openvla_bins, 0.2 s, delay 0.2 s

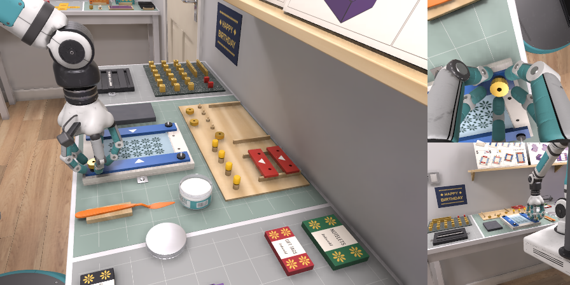R -262 41 680, -6 84 54, -59 -47 66, 37, tips 0 -27 146, 26 -8 146, 15 22 146, -16 22 147, -25 -8 146. Base. Camera 462, 6 -84 -55

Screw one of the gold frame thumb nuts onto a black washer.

128 128 128 133 60 84 49 128 130 128 125 129 129 126 126 128 131 125 128 130 129 128 128 128 128
